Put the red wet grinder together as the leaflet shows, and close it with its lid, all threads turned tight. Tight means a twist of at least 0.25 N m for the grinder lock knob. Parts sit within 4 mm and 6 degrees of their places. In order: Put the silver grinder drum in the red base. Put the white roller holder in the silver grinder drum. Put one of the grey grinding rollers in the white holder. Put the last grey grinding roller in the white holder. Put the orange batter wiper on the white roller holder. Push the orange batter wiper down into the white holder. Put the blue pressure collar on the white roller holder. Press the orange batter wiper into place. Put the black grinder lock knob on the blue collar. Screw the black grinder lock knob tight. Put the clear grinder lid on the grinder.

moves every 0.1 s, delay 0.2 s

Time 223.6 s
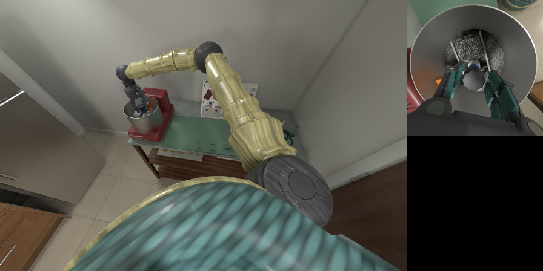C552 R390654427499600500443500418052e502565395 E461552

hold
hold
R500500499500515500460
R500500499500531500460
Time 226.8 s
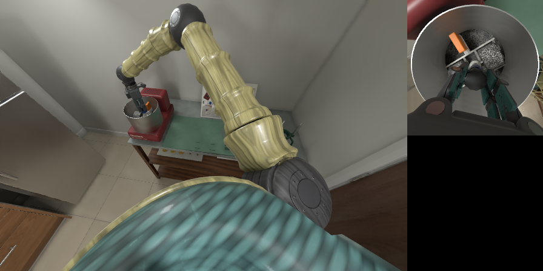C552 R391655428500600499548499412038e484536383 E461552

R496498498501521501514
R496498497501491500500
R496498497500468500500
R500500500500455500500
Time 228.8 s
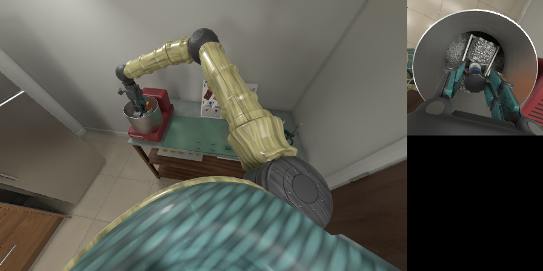C552 R390655427500600500495500600052e496553392 E461552

R500500500500450499500
R500500500500450500500
R500500500500450500500
R500500499500450500500
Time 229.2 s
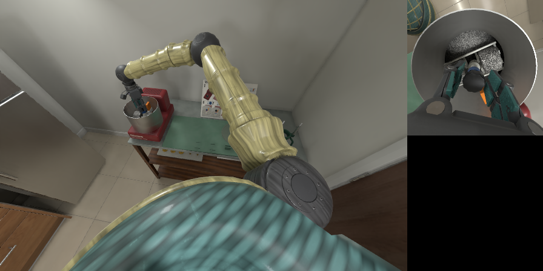C552 R390655427500600500421500561052e499557393 E461552

R500500499500450500500
R500500499500450499500
R500500500501450499500
R499499500500450500500
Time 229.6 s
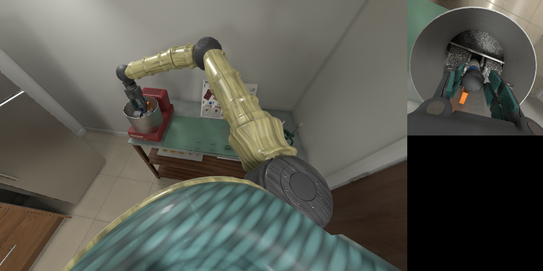C552 R390655427500600500401500489052e500561394 E461552

R500500499500451500500
R500500499500457500500
R500500500500465500500
R500499500500479500500
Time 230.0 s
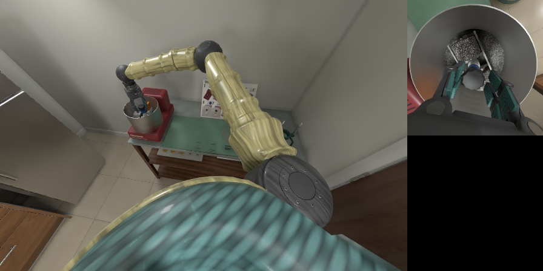C552 R390655427500600500428500431052e501563395 E461552

hold
hold
hold
R500500499500515500460
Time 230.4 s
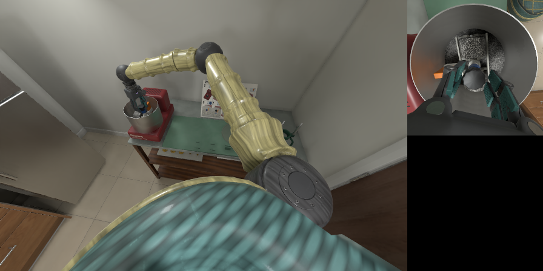C552 R390655427499600500448499415052e502565395 E461552

R500500499500531500460
R499500500500541500460
R497500498500547500461
R497500497500550501500
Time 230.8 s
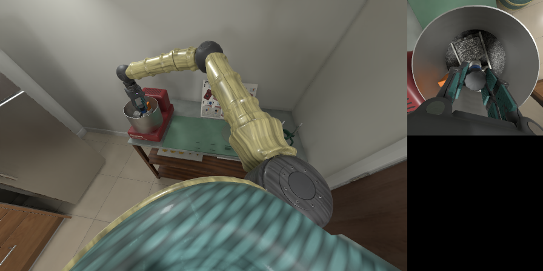C552 R391655428500600500424500434038e502564395 E461552

R497500497500550501500
R497500497500550501500
R497500497500551501500
R496500497500551501500
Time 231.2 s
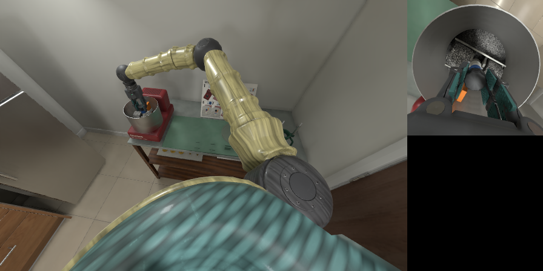C552 R391655428500600500401500513038e500560394 E461552

R496500497500550501500
R496500497500550501500e494488496
R496500497501550501500e494488496
R495500497501551501500e495489496
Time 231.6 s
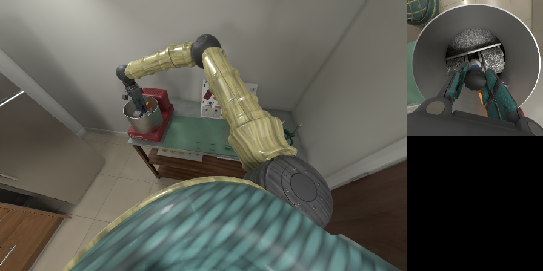C552 R391655428501600500431501572038e498558394 E461552

R495499498501552501500
R495499498501553501500
R495499498501553501500
R495499498501553501500
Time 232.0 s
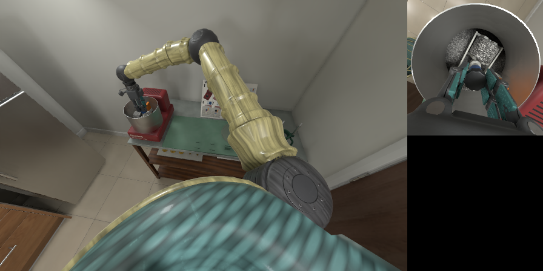C552 R391655428501600499502501600038e496554392 E461552

R495499498502553501500
R494499498502553501500
R494499499501553501500
R495499499501553500500e488486492
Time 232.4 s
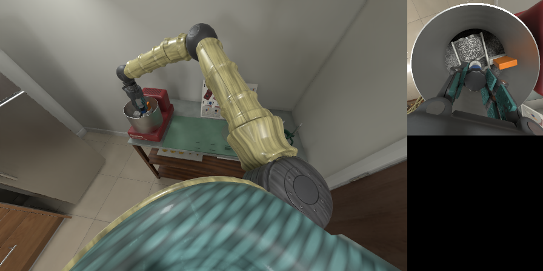C552 R391655427501600499573500568038e494550391 E461552

R495499499501553500500e487484491
R495499499501553500500e487484490
R495499499501552500500
R495499499501552500500
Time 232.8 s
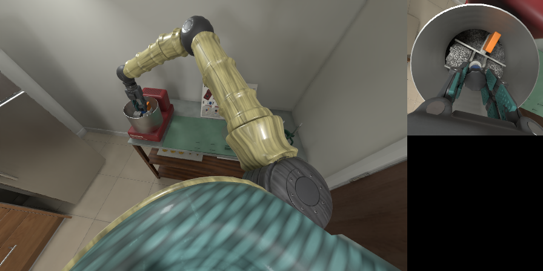C552 R391655428500600499599500484038e489543387 E461552

R495499498501553500500
R495499498500553500500
R495499498500553501500
R495499498500549501500
